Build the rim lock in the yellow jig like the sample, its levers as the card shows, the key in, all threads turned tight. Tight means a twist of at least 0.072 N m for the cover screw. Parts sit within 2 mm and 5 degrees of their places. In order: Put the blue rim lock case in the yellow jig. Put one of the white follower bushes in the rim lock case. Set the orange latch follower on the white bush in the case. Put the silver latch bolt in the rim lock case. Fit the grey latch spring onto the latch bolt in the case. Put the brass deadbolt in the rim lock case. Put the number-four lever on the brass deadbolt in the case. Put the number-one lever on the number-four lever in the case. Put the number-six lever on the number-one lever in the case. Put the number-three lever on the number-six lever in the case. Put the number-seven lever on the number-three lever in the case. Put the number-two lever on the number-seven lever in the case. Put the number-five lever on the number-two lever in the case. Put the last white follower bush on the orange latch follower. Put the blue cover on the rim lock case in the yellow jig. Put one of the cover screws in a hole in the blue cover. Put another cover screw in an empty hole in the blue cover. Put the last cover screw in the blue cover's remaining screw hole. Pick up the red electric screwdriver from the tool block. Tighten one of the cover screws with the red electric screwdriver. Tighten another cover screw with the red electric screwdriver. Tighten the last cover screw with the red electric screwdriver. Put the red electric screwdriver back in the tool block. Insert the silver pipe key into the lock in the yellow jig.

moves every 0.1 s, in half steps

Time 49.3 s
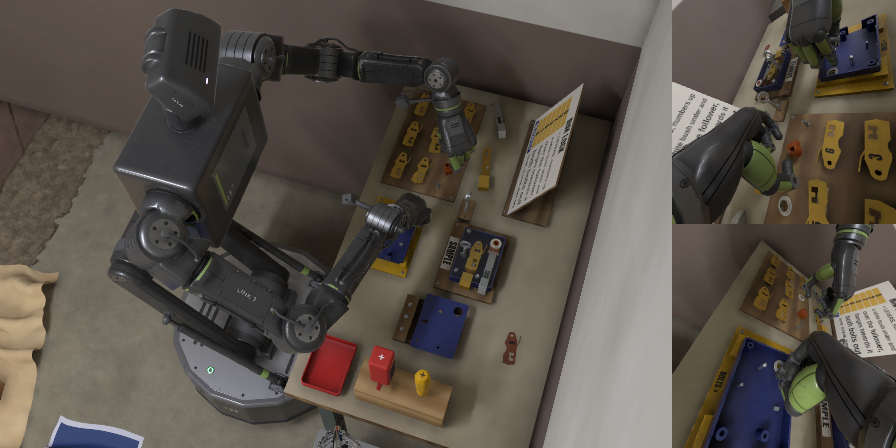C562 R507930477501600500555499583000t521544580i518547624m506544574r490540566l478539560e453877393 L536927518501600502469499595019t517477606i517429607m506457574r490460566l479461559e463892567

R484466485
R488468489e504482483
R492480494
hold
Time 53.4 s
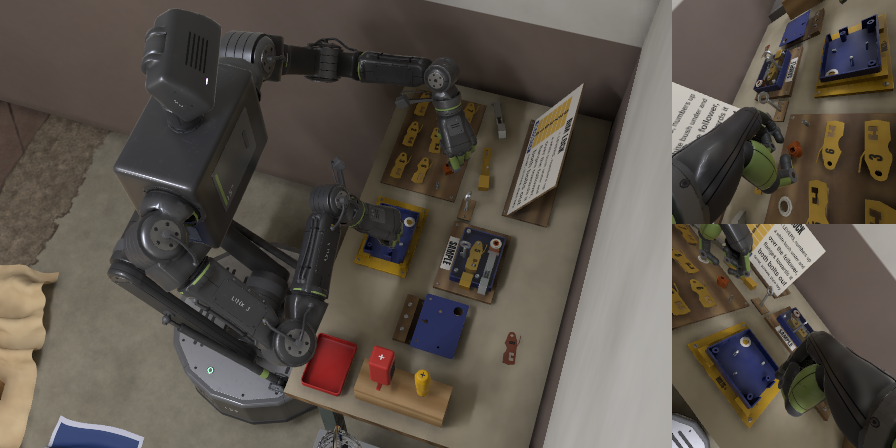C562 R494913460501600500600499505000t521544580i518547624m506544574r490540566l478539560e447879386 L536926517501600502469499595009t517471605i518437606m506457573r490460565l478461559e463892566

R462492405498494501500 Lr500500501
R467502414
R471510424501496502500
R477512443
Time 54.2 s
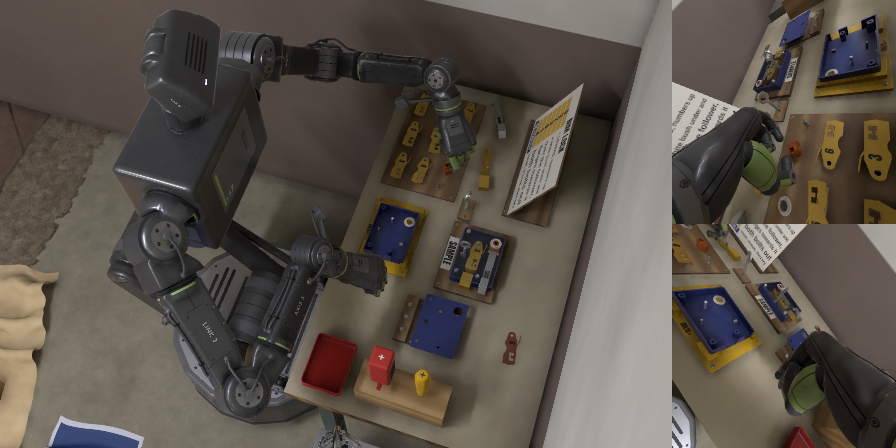C562 R486915436500600500600500509000t521544580i518547624m506544574r490540566l478539560e428875364 L536927517501600502469499595012t517472606i518433607m506457575r490460566l478461559e463892567

hold
L499500498
L499508493
L499518490
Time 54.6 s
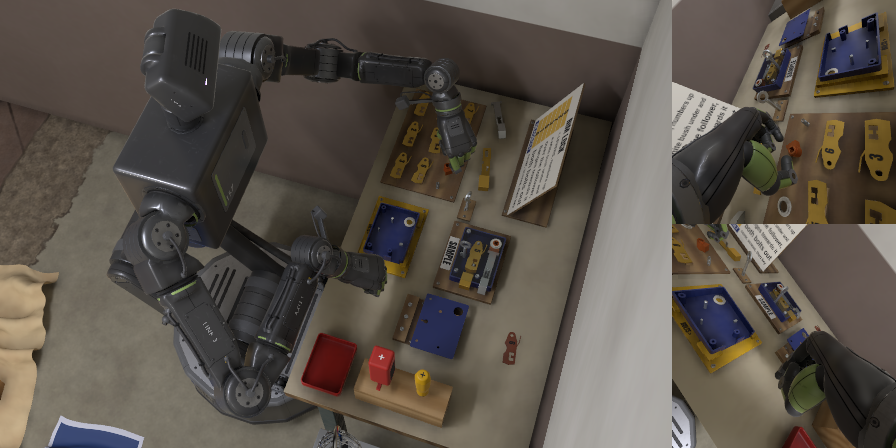C562 R485915436500600500600500509000t521544580i518547624m506544574r490540566l478539560e428875364 L536928517501600502469499595012t517472606i518433607m506457575r490460566l478461559e463893566

L499522493
L497520497500502500500
L497512500
hold
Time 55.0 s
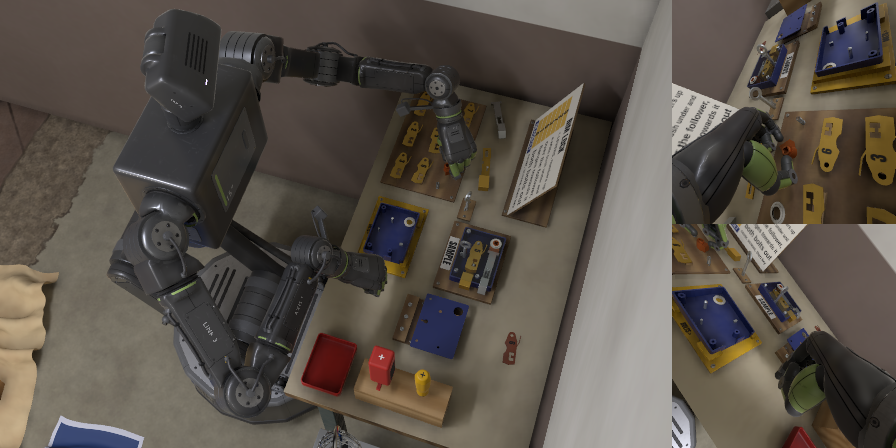C562 R486915436500600500600500509000t521544580i518547624m506544574r490540566l478539560e428875364 L537932516500600502470499595012t517472606i517433607m506457575r490460566l478461559e463894565

hold
hold
Lt500495500i500504500
hold
Li500505500
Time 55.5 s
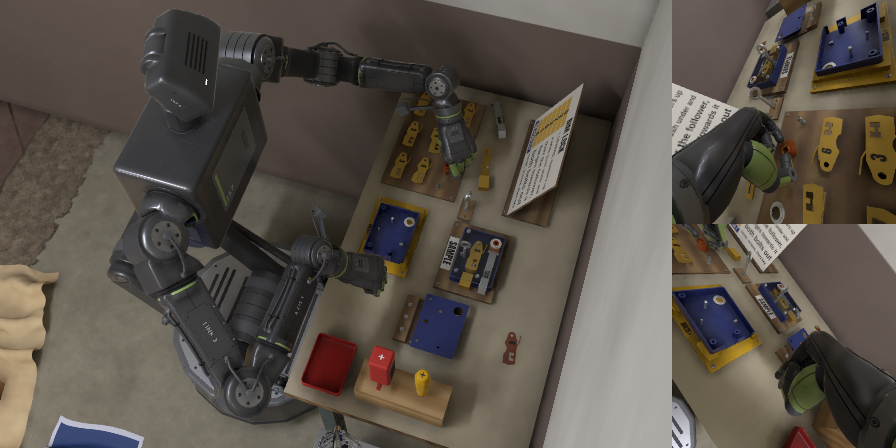C562 R486915436500600500600500509000t521544580i518547624m506544574r490540566l478539560e428875364 L537932516501600502470499595007t517468606i518436607m506457574r490460566l478461559e462894565

Li500505500
hold
Lt500503500i501505500
Lt500504500i501505500
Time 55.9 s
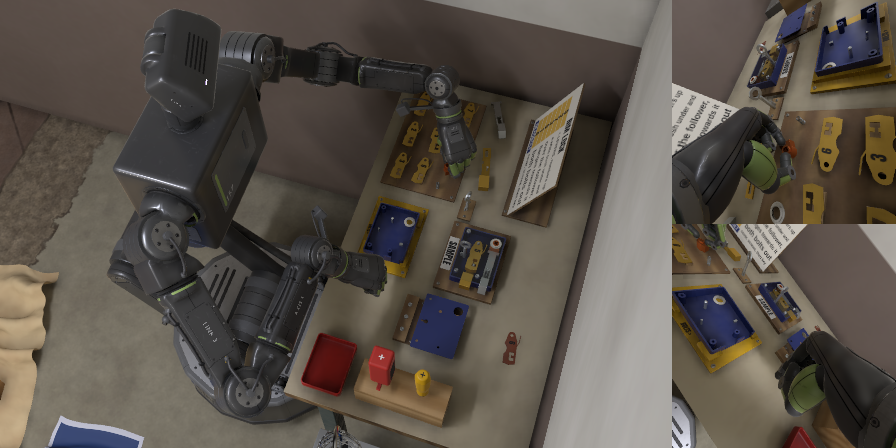C562 R486915436500600500600500509000t521544580i518547624m506544574r490540566l478539560e428875364 L537932516501600502470499595004t517469606i518441608m506457574r490460566l478461559e462894565

Li501505500
Li500505500
Li500505500
Lt500499500i500501500
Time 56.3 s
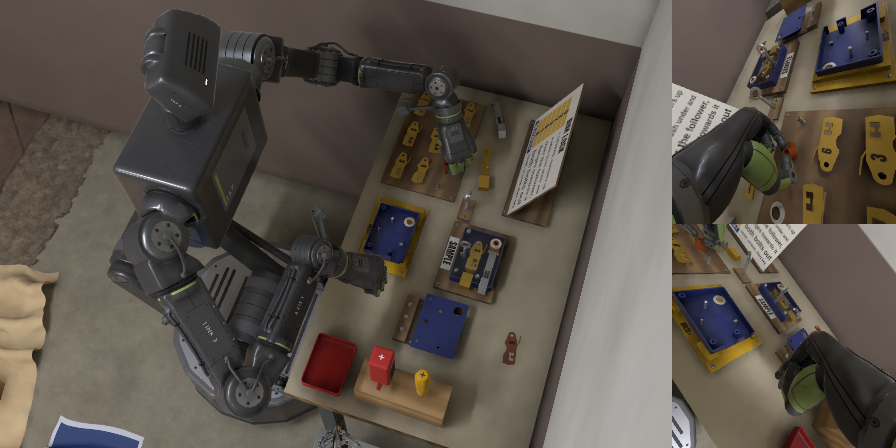C562 R486915436500600500600500509000t521544580i518547624m506544574r490540566l478539560e428875364 L537932516501600502470499595004t517471606i519447608m506457574r490460566l478461559e462894565

Lt500495499i500502498m500500498r500500498l501500499
Lt501494498i501503497m500500497r500500497l501500497
Lm500500497
L497490497t500496498i501506497m500500497r500500497
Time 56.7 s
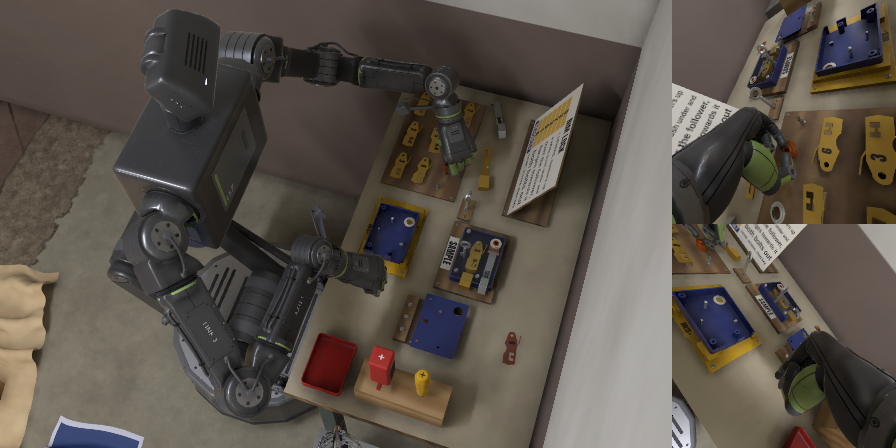C562 R485915436500600500600500509000t521544580i518547624m506544574r490540566l478539560e428875364 L537932516500600502470499595002t518468607i519444608m506457572r490460563l479461557e463894565

L496478495m500500497r500500497l501500498
L489466488500508500500m500500497l501499498
L480458475500518500500m500500497r500500497l500499498
L469456458500526500500m500500497l500500498
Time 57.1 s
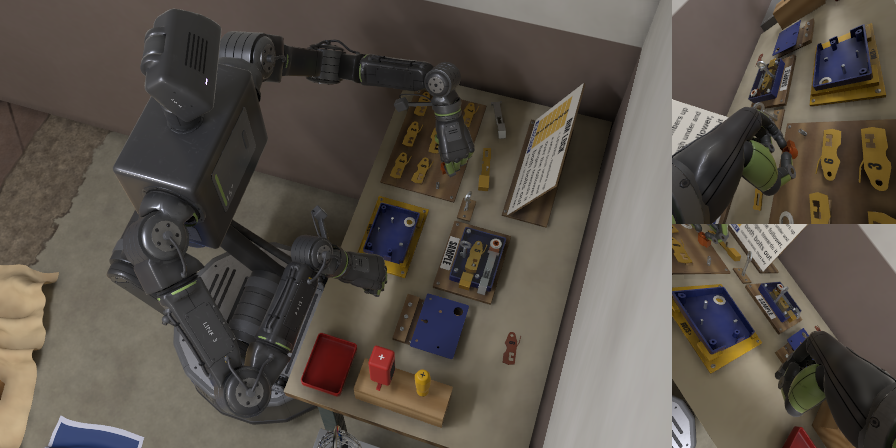C562 R486915436500600500600500509000t521544580i518547624m506544574r490540566l478539560e428875364 L534925512501600502478499598002t518467607i518444609m506457568r490460560l479460554e464892565

L461460446500530500500m500500497r500499497l500500498
L454466439498532501500e517504474
L451474434498532501500m500500497r500499498l500499498
L451486432500532500500
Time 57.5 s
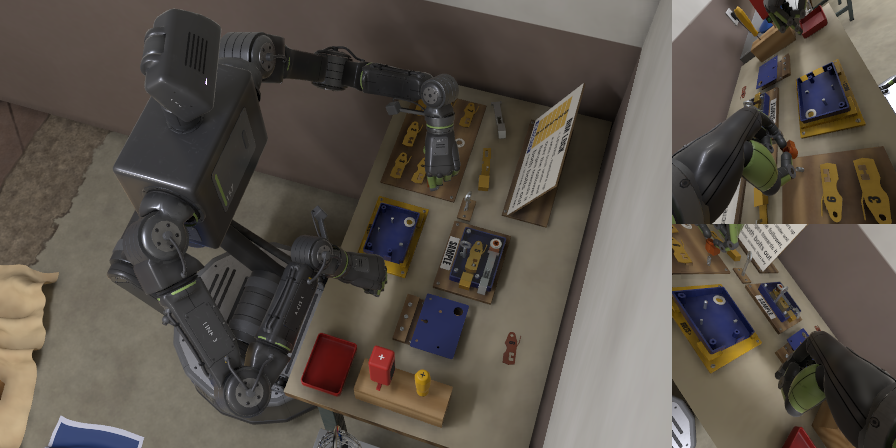C562 R486915435500600500600500509000t521544580i518547624m506544574r490540566l478539560e428875364 L524919498501600501503499600002t518467607i518444609m506457564r490459557l479459552e468893561

L451496432500534500500
L452506436500532500500m500499499r499499499l500499499
L457514442500530500500
L464522452498526501500
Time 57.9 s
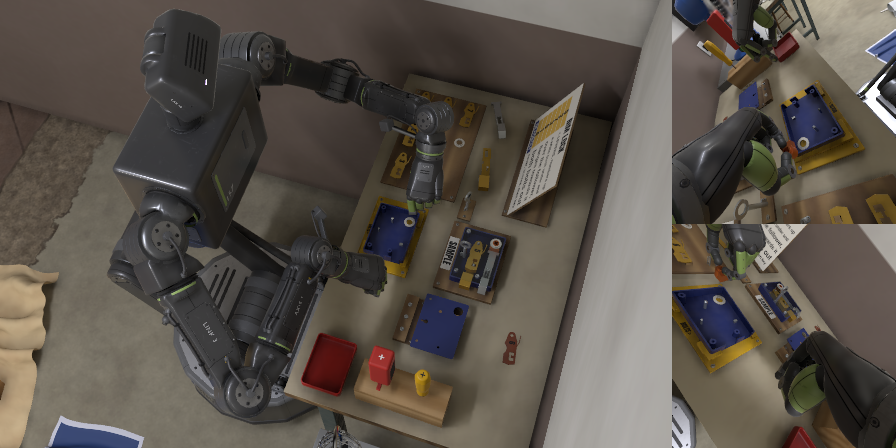C562 R485915435500600500600500509000t521544580i518547624m506544574r490540566l478539560e428875364 L515921485501600502527498596002t518467607i518444609m506456563r490458556l478458551e471895554

L471528464498520501500t499498497m500499500r500498499
L482530479500512500500
L492528491500506500500
L496522498
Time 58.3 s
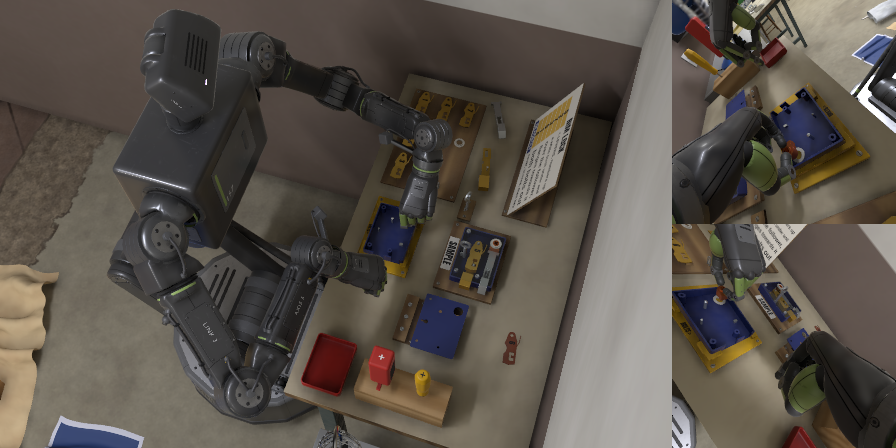C562 R485915435500600500600500509000t521544580i518547624m506544574r490540566l478539560e428875364 L512928480501600502534498594003t518468607i518444609m506455563r490457556l478458551e470896550

hold
hold
L500496500
hold
L500498500498502501500
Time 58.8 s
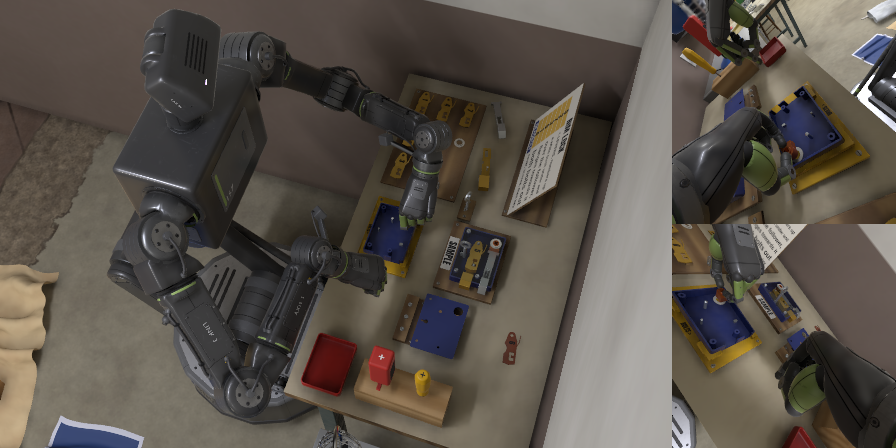C562 R485915435500600500600500509000t521544580i518547624m506544574r490540566l478539560e428875364 L512929480501600501534499594003t518468607i518444609m506455563r490457556l478458551e470897550

L498498501494508505500
L498498501491512508500
L497500500491512508500
L497500500494508505500
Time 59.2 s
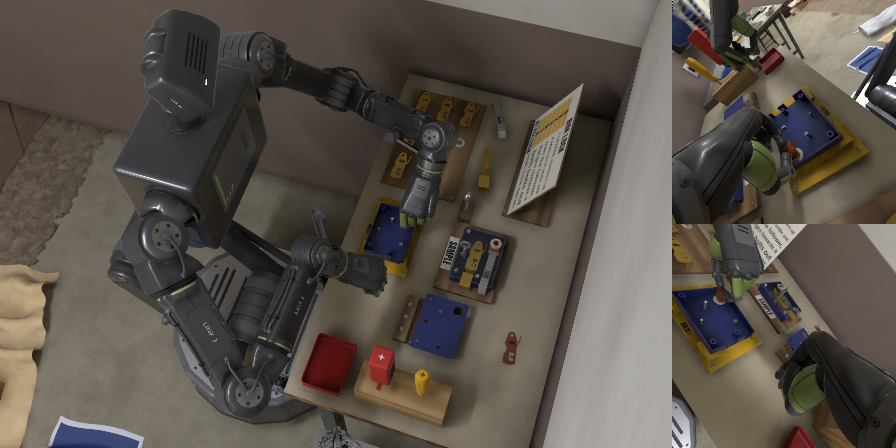C562 R485915435500600500600500509000t521544580i518547624m506544574r490540566l478539560e428875364 L512929480496600497540505591003t518468607i518444609m506455563r490457556l478458551e471896549

hold
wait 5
L498498501
hold
Lt498498498
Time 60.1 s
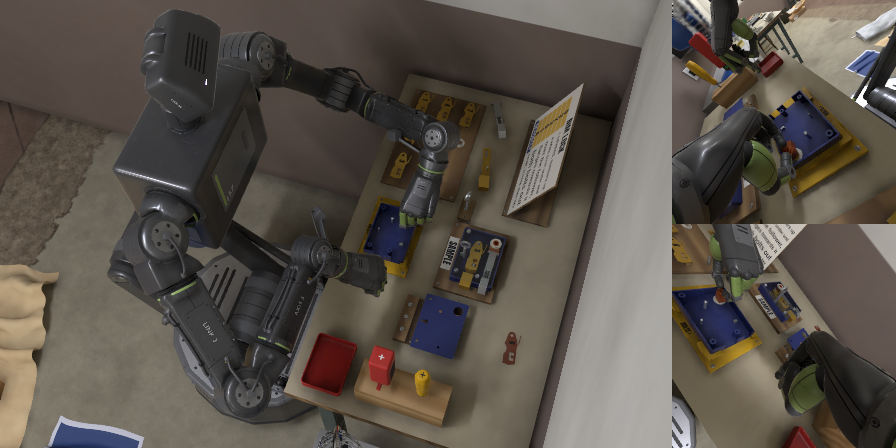C562 R485915435500600500600500509000t521544580i518547624m506544574r490540566l478539560e428875364 L512929480495600495542507590003t518468607i518444609m506455563r490457556l478458551e471896549

hold
L498500501
L498504501
L497508500
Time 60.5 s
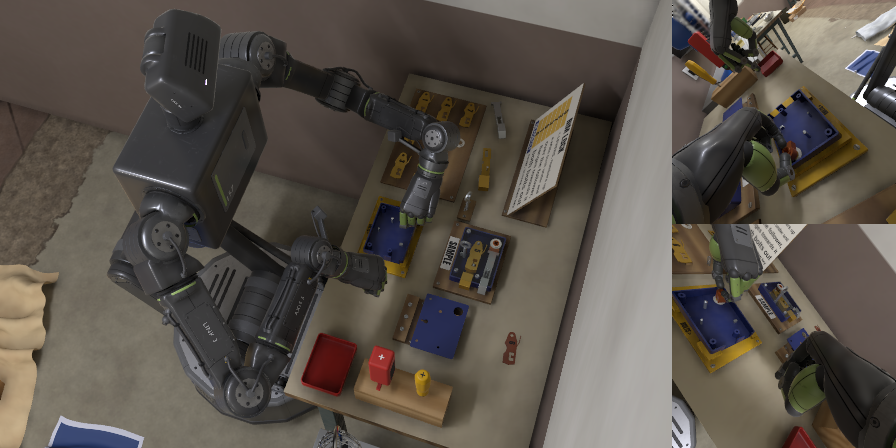C562 R485915435500600500600500509000t521544580i518547624m506544574r490540566l478539560e428875364 L512930481495600495542507590003t516468607i518444609m506455563r490457556l478458551e471896549

L499508498
L499504498500502500500
hold
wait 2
Lt500499499i501504498
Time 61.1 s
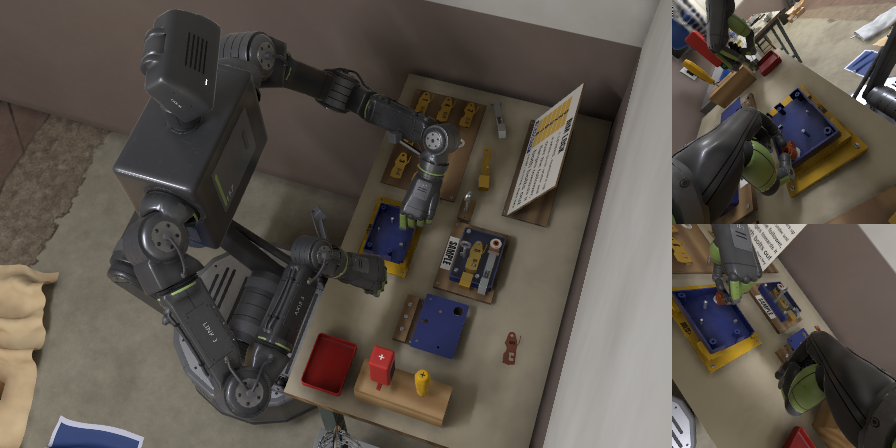C562 R485915435500600500600500509000t521544580i518547624m506544574r490540566l478539560e428875364 L512931480494600495543507590003t516468607i518444609m506455563r490457556l478458551e471897549

Lt501500500i500501500
Lt500502500i500498500
Lt500505502i500495500
Lt500506501i499490499m500501503r500501502l500501501
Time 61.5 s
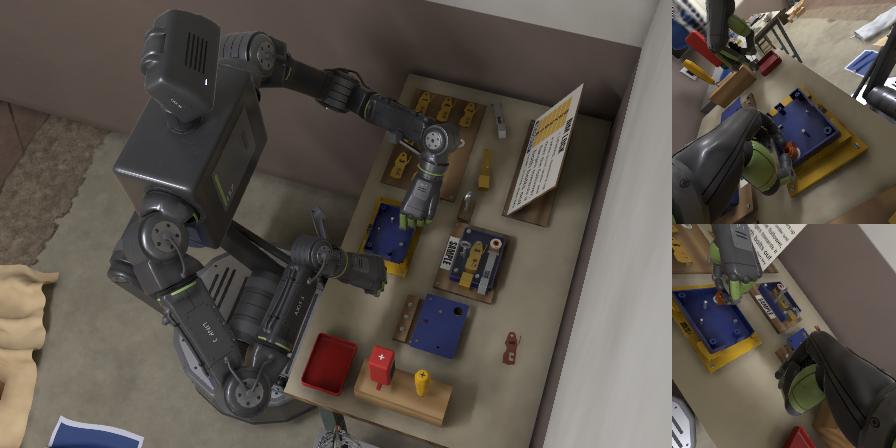C562 R485915435500600500600500509000t521544580i518547624m506544574r490540566l478539560e428875364 L512931480494600495543507590006t517470607i519443609m506455563r490457556l478458551e471897549

Lt500501499i499492499m500501507r500504504l501503503
Lt501499498m500502507r500501505l500501504
Li500499500m500501507r500501503l500501503
R495496491 L498490501500498500500m500500505r500499505l500499504
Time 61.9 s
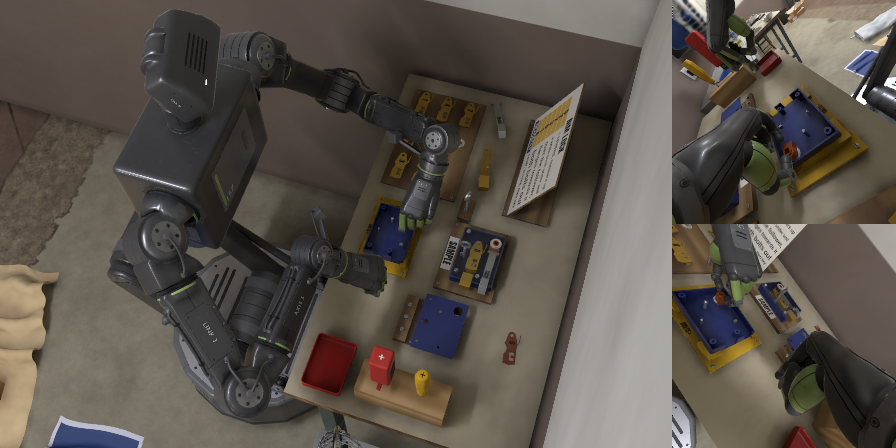C562 R485915435500600500600500509000t521544580i518547624m506544574r490540566l478539560e428875364 L512931480494600495543507590010t517471606i518435608m506457571r490459560l478460555e471897549

R489492472e482480476 L501472504l501501504
R482492458 L509466513500490500500l501501504
R477496446 L521474524502476499500r500500502
R479500449 L529484536502466499500t500500501
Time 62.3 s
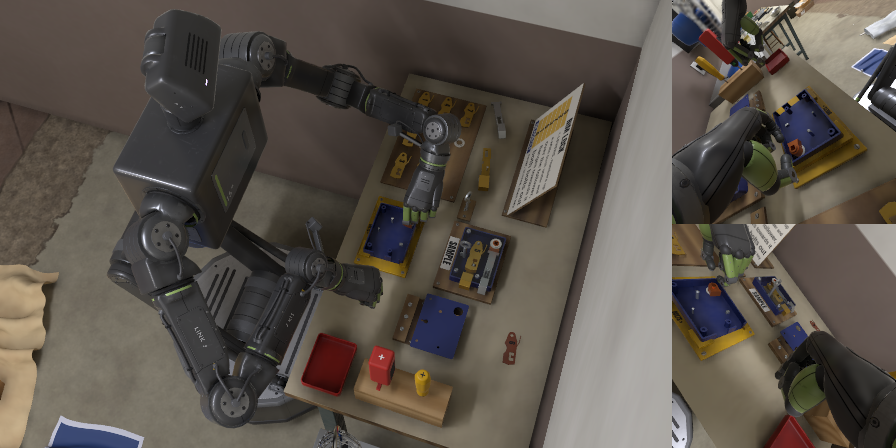C562 R482914427500600500600500509000t521544580i518547624m506544574r490540566l478539560e421871358 L515926483495600495534506594010t518470606i518435608m506456574r490459564l479461559e471895551

R483504462 L533488540501462502500r500501501
R489504478 L534490542501464502500r500501501e486500520
L536492541503464500500
L534494539502464499500
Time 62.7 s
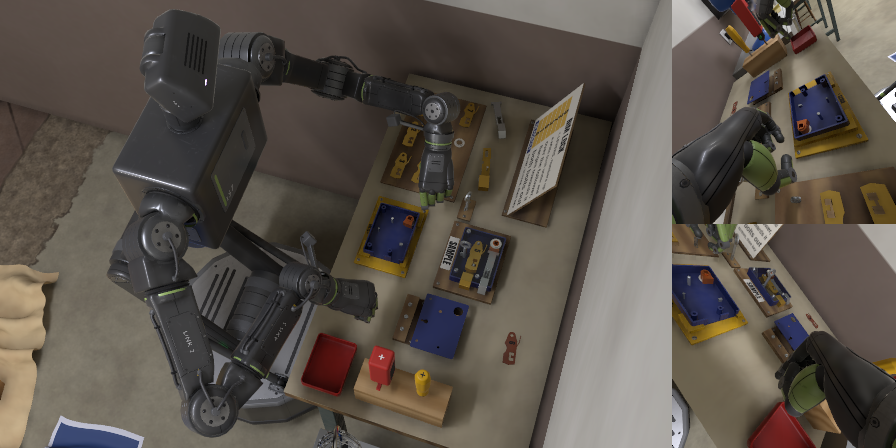C562 R480915421500600500600500509000t521544580i518547624m506544574r490540566l478539560e415868354 L522924492496600495507505600010t518471607i518435608m506456574r490460566l479461559e468895557

L534494542502464499500
L534494542503464500500
L533496540503464500500
L534498539502464499500
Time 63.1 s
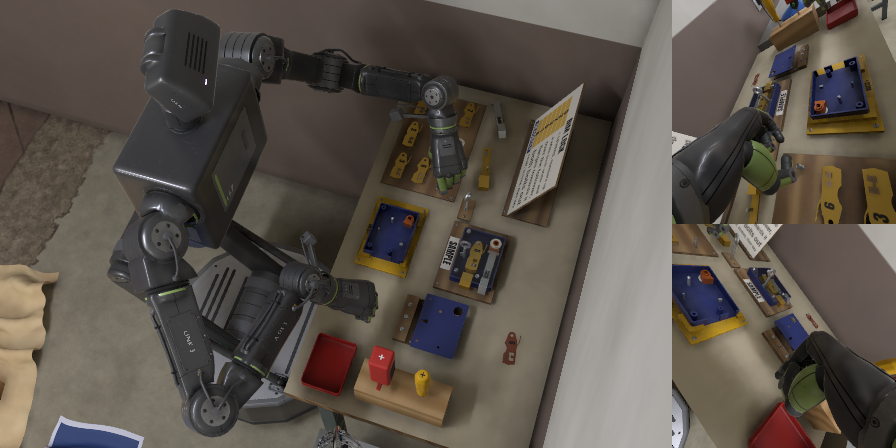C562 R480915421500600500600500509000t521544580i518547624m506544574r490540566l478539560e415868354 L530923502497600495479504598010t518471607i518435608m506456574r490460566l479461559e465894561

L534498539502464499500
L533498540503464500500
L533500540503464500500
L534500539502464499500
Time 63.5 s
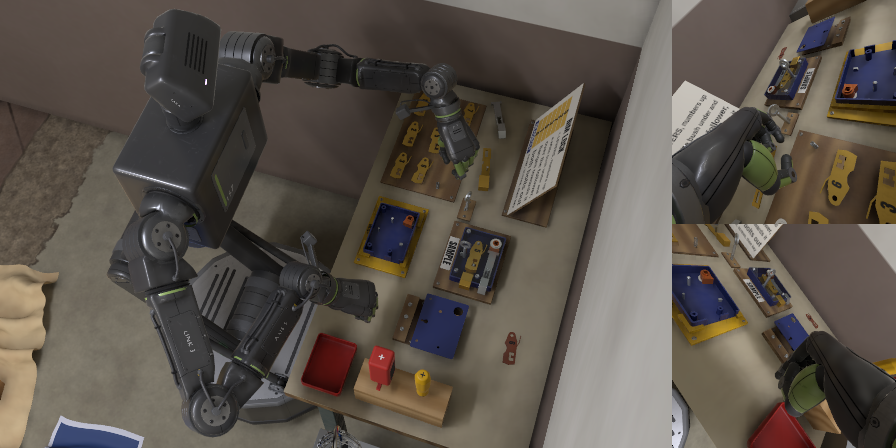C562 R480915421500600500600500509000t521544580i518547624m506544574r490540566l478539560e415868354 L538923511499600496453503588010t518471607i518435608m506456574r490460566l479461559e463894564

L534500539502464499500
L534502539503464500500
L531502539503464500500
L533502538502464499500
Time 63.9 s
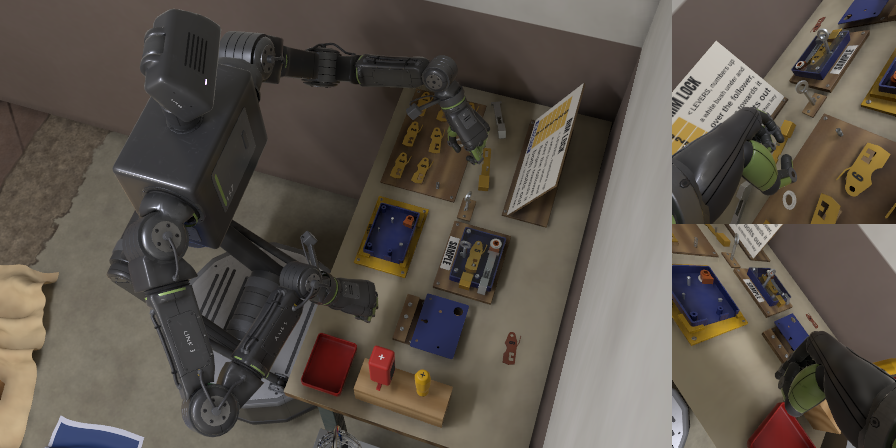C562 R480915421500600500600500509000t521544580i518547624m506544574r490540566l478539560e415868354 L546924520500600497430502572010t518471607i518435608m506456574r490460566l479461559e462894564

L533504538502464499500e499508490
L533506538503464500500e502508487
L533506538503464500500e505504488
L534506539502464499500
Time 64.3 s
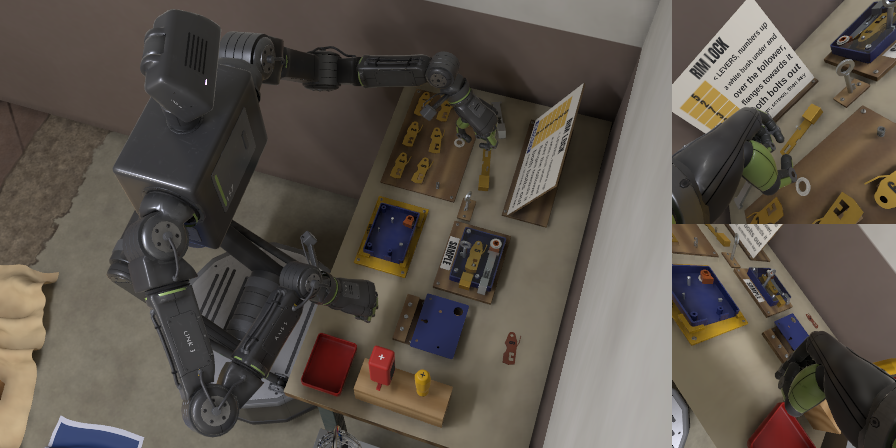C562 R480915421500600500600500509000t521544580i518547624m506544574r490540566l478539560e415868354 L553926528500600498413501550010t518471607i518435608m506456574r490460566l479461559e463895562

L533506538502464499500
L531508539503464500500
L533508538503464500500
L533510538504464499500
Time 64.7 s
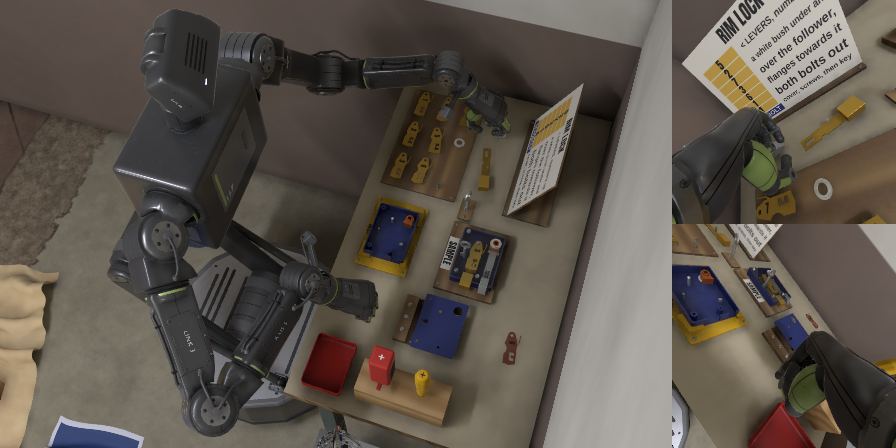C562 R480915421500600500600500509000t521544580i518547624m506544574r490540566l478539560e415868354 L561928537500600499403501524010t518471607i518435608m506456574r490460566l479461559e465896559

L532512536504464499500
L529510533502468499500
L525510529502472499500
L517506520503480500500
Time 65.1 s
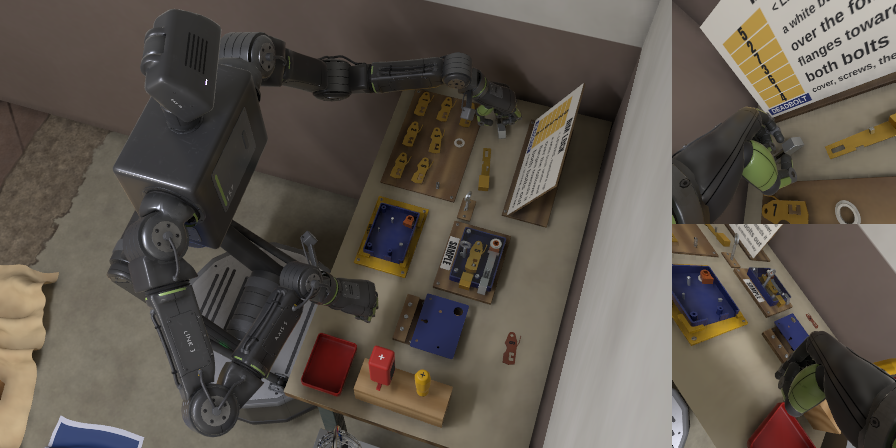C562 R480915421500600500600500509000t521544580i518547624m506544574r490540566l478539560e415868354 L568931545501600500400501499010t518471607i518435608m506456574r490460566l479461559e469895555

L507500508
L498498501502498499500
hold
hold
